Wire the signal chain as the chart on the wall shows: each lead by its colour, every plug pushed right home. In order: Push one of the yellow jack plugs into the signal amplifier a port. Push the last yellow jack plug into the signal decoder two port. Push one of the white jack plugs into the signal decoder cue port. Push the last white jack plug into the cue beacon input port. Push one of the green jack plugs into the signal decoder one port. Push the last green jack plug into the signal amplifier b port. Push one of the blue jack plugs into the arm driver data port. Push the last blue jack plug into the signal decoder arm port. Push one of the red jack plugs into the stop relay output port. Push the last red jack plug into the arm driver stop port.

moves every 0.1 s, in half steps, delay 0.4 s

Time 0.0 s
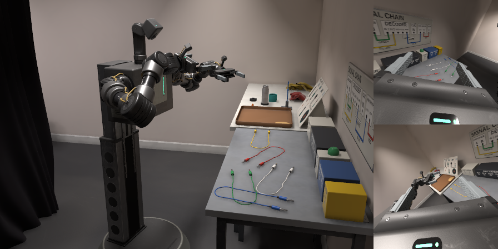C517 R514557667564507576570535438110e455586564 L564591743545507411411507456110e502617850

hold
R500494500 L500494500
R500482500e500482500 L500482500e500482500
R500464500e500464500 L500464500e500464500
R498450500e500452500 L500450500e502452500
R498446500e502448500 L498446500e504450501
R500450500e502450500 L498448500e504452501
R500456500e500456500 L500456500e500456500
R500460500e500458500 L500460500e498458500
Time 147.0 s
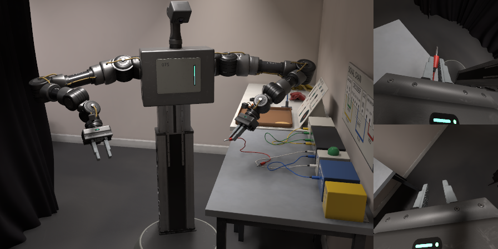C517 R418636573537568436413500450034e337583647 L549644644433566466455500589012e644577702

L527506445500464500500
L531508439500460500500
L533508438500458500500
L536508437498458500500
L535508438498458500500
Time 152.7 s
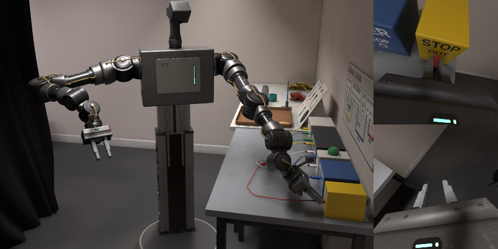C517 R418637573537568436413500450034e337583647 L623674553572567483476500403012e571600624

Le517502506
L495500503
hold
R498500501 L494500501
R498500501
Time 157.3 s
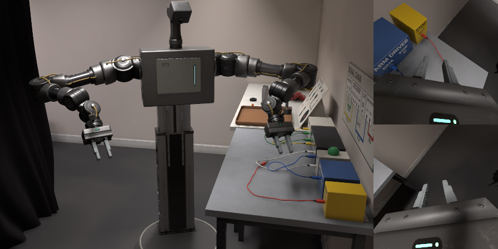C517 R418636573537568436413500450034e337583647 L597639593509568427401501488034e640577683

L489492522500520500500
L493496511
L497500505500504502500
L500500502500502502500
hold
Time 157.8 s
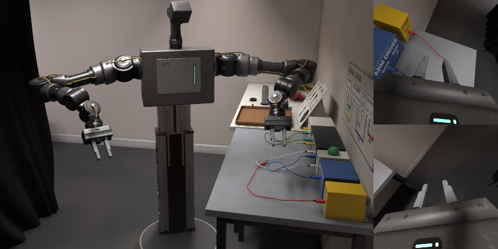C517 R418636573537568436413500450034e337583647 L592636602489568428401501515034e643575697

hold
hold
B500500504
B500500512
B500500522
L504500501 B500500532
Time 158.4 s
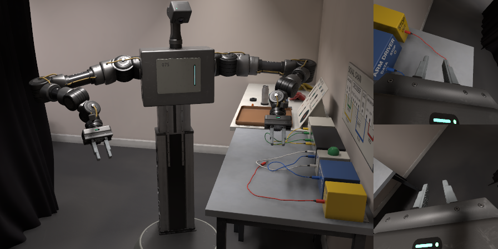C517 R418636573537568436413499450034e337583647 L592636603487568428402500517034e644575699

R504498501 B500500541
L503500503 B500500549
B500500556
R502500499 B500500564
B500500570
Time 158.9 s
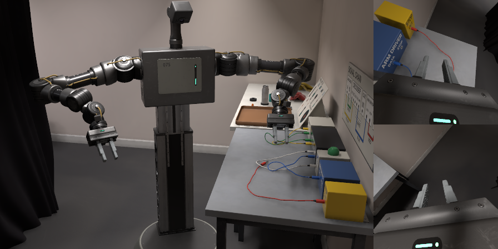C517 R429637568541568439418500443034e345583633 L600636612493568427400500510034e644575714

B500500573
L501500502 B500500577
B500500580
B500500581
B500500579
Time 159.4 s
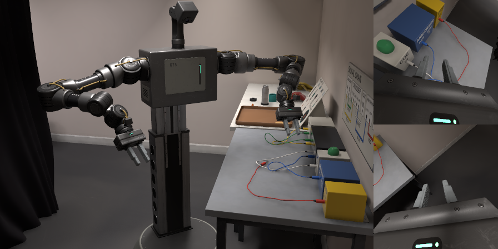C517 R466637560554568451433500426034e369584602 L622636642510568427401500486034e640575754

B500500577
B500500575
B500500570
B500500565
B500500559
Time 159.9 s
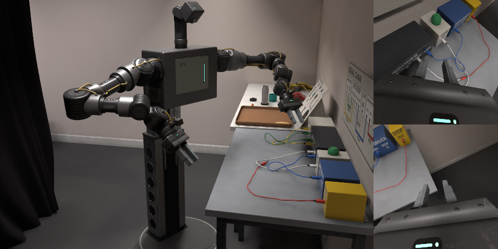C517 R514636562567568469458499409034e409584573 L637636688531568433410500457034e621575800

L499500498 B500500552
R498500500 B500500544
B500500534
B500500525
R497500497 L500498498 B500500515
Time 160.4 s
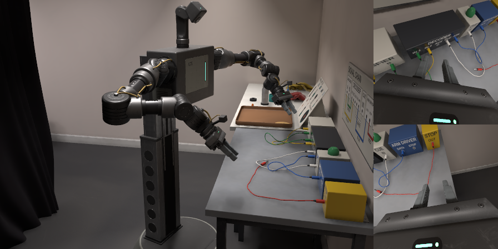C517 R551636575572568486482499402034e445584560 L640636727547568443423500436034e598575830

L501498496
hold
R498500500
L500500500
hold
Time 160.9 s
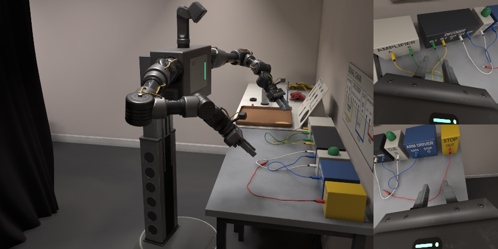C517 R564636582573568494492499400034e457583557 L638636742552568448430500429034e588575839

hold
hold
R501502504500498500500
R507510524500492500500
R512518552500484498500
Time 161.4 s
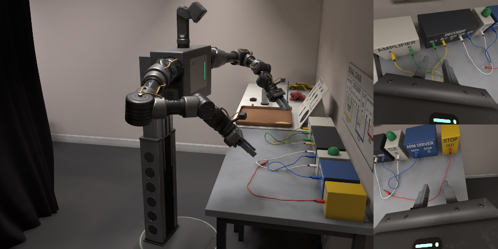C517 R564636582573568494492499400034e457583557 L638636742552568448430500429034e588575839

R520530581500474498500
R524536598500468498500
R526540607500464498500
R526540609501464496500
R526540609501464496500
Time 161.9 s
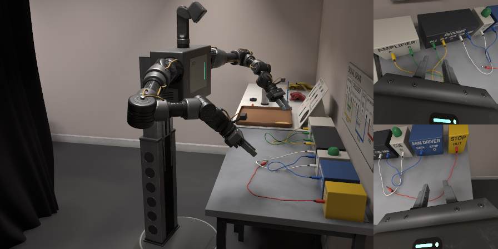C517 R566640591574567501502500400034e460587558 L638636742552568448430500429034e588575839

R526540609500464498500
R524540608500464498500
R524540606502464499500e562548525
R524540606502464499500
R523542604502464499500
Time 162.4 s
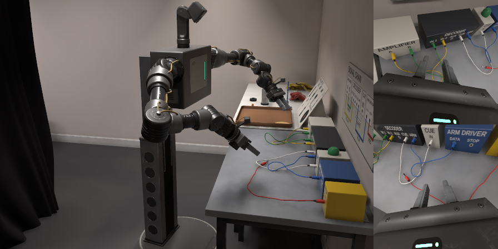C517 R573650619571566525533500406034e474602562 L638636742552568448430500429034e588575839

R521552595502464499500
R522556581500468498500
R518552554500476498500
R512542529500484500500
R505526512500492500500
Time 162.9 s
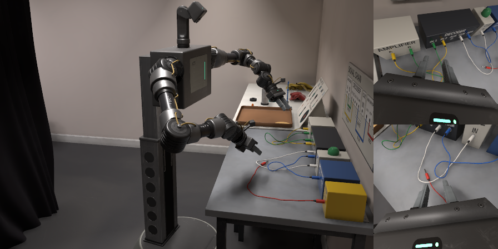C517 R579662645561564547561500421034e490615570 L638636742552568448430500429034e588575839

R501512504500496500500
hold
hold
hold
R513516513500498500489
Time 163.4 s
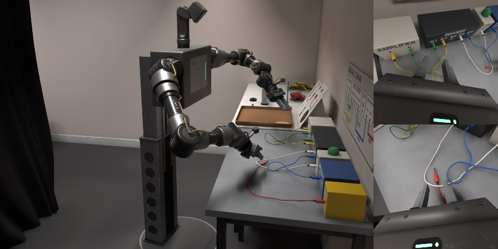C517 R582671653554564555571500430034e496621575 L638636742552568448430500429034e588575839

R528532527500496500500
R534544537500494500500
R535546535500494500500
R526542529
R518532519
R508520510
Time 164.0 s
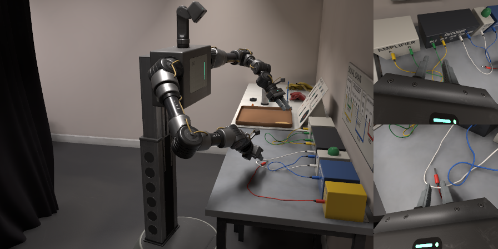C517 R586675657553564556573500431023e501624580 L638636742552568448430500429034e588575839

R503510503
hold
hold
hold
R500504502500500500477
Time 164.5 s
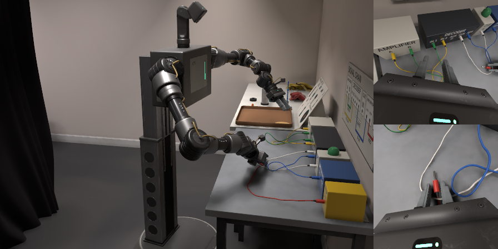C517 R591683662552564557574500433023e505628585 L638636742552568448430500429034e588575839

hold
hold
R502504500
hold
hold
R502478499
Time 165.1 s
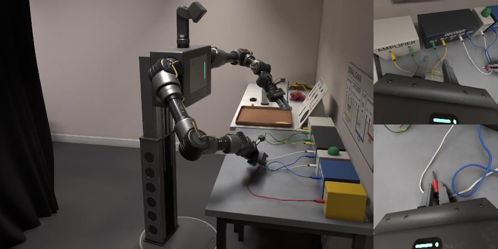C517 R590683662552563558574500433013e505628585 L638636742552568448430500429034e588575839

R504452493500504500500
R510430474500512500500
R512426449500520500500
R518434424500528500500
R524448407500534500500
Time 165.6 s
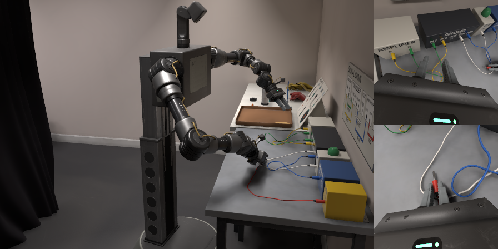C517 R591679662552563557574500432012e505627584 L638636742552568448430500429034e588575839

R528460400500538500500
R528466398500538500500
R528474398500538500500
R526480397500538500500
R524490397500540500500
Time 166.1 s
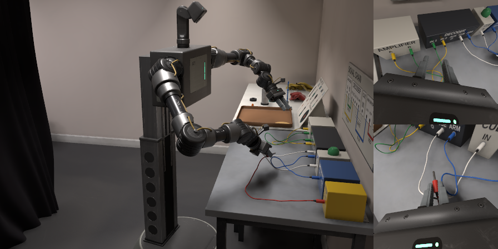C517 R596664643565564542554500416012e501619575 L638636742552568448430500429034e588575839

R524498397500540500500
R523510396498538500500
R523520396498538500500
R523528396498540500500
R523534396498540500500
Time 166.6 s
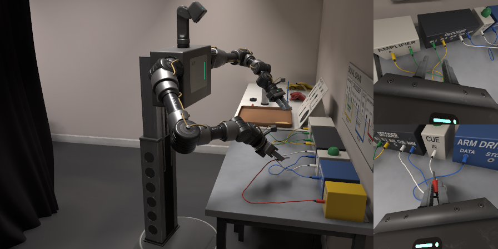C517 R603660617575564518523501403012e496615571 L638636742552568448430500429034e588575839

R529538404498538501500
R535540414498536501500
R540534452500526500500 L497498493
R536528478498518500500 L502500500
R526514496498510500500 L503502505
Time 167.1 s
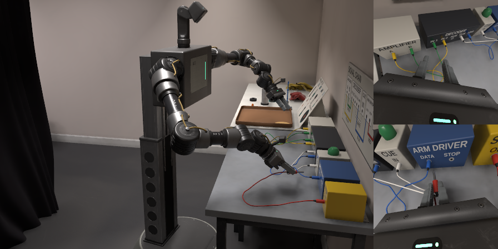C517 R610667592577564493490500400012e496618573 L638636742552568448430499429034e588575839

R514506503 L501500506
R504500501
hold
hold
R500500500 L500500498
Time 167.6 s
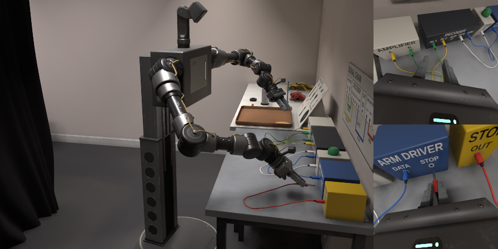C517 R617673585575564481476500403012e503621578 L638636742552568448430500429034e588575839

hold
R498500500 L500500500
hold
hold
R498500500
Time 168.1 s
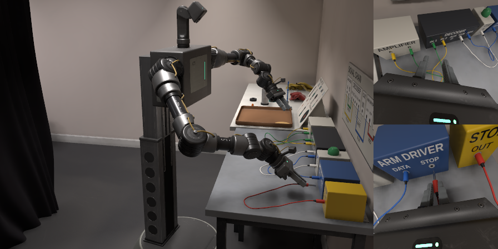C517 R618673585575563481476500403012e503621578 L638636742552568448430500429034e588575839

hold
R498500500
hold
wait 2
R516502500
R531504499
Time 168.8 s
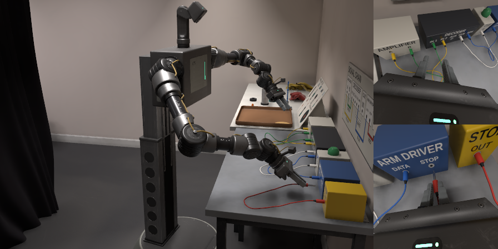C517 R617673585575563482476500403012e503621578 L638636742552568448430500429034e588575839

R537502499 L500500500
R534502496
R532498493
R529500492
R527500492
R529500492
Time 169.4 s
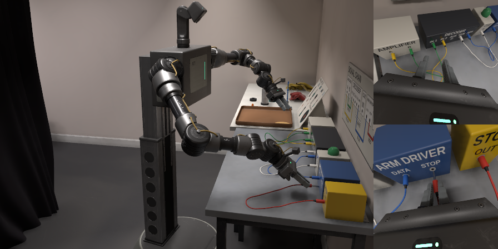C517 R623674585575564482476500403012e509621581 L638636742552568448430500429034e588575839

R529500492
R533500489
R528500494
R517500496499500498500 L502502500
hold
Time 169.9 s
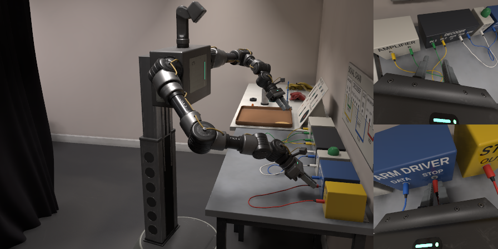C517 R628674583575564482476500403013e514620583 L637636742552568448430500429034e588575839

hold
hold
R506498499
R496498501
R494498501 L505502497
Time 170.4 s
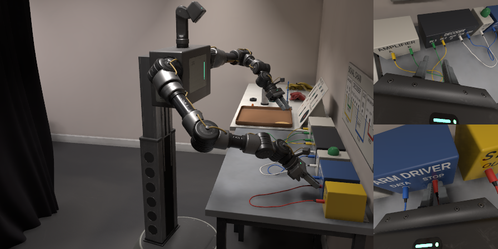C517 R630674583574564482476500403013e516619584 L637636742552568448430500429034e588575839

R495498503
hold
L498498501
R496498501
R495498503500500500521
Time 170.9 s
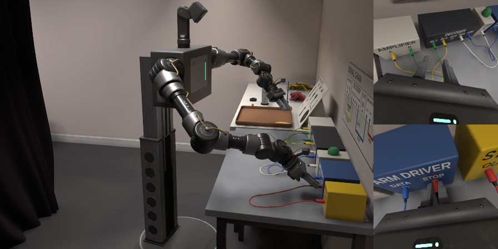C517 R630674583575563482476500403013e515620583 L638636742552568448430500429034e588575839

hold
hold
hold
hold
hold
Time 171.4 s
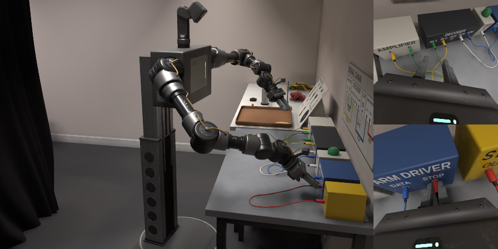C517 R630674583575563481476500403018e514620583 L638636742552568448430500429034e588575839

hold
hold
hold
hold
R502500500
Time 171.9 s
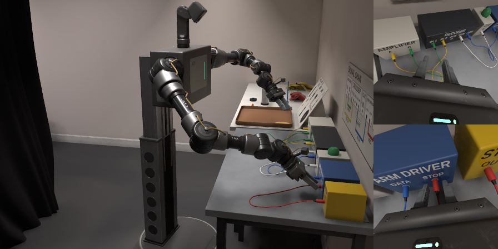C517 R629674583575563481476500403034e514620583 L638636742552568448430500429034e588575839

hold
R502500500
hold
hold
R485478503
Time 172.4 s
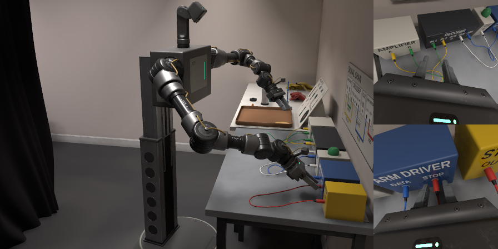C517 R629674583575563481476500403034e514620583 L638636742552568448430500429034e588575839

R468456507
R449438506500498500500
R435432507
R421430502501496502500
R412436498501494504500
R407442494501492504500
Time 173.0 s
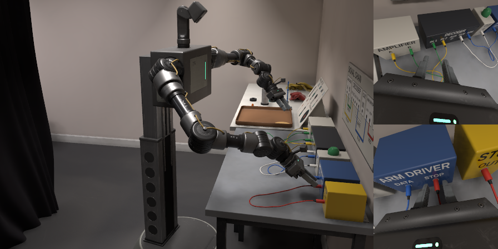C517 R626668584575563481476500403034e509618579 L638636742552568448430500429034e588575839

R403446493501492502500
R401450493501492502500
R399454492501492504500
R397458494501490504500
R395460493501490504500
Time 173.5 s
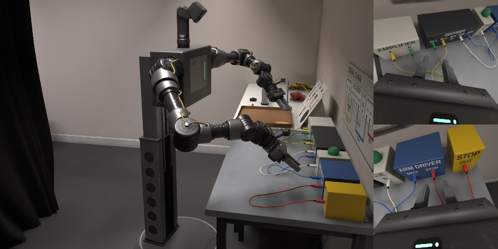C517 R605652584575565485481500402034e491609567 L638636742552568448430500429034e588575839

R397466494501490504500
R402472495501492504500
R423482496501494504500
R449488498501496502500
R474494498
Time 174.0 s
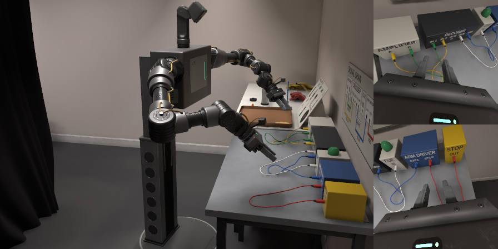C517 R579640583574566491488500401034e469595559 L638636742552568448430500429034e588575839

R488498499
hold
R498500500
hold
hold
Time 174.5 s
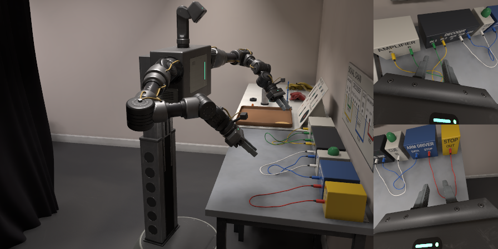C517 R565636582573568494492500400034e457587558 L638636742552568448430500429034e588575839

hold
hold
hold
hold
hold
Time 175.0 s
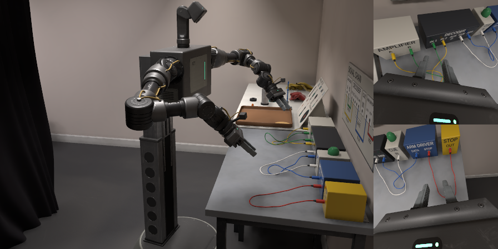C517 R564636582573568494492500400034e457587558 L638636742552568448430500429034e588575839

hold
hold
hold
hold
hold
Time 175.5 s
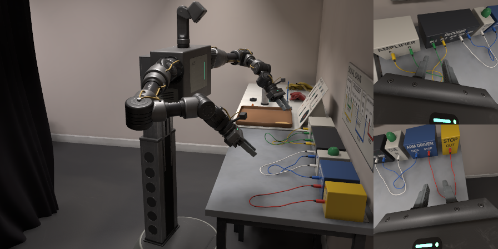C517 R564636582573568494492500400034e457587558 L638636742552568448430500429034e588575839

done
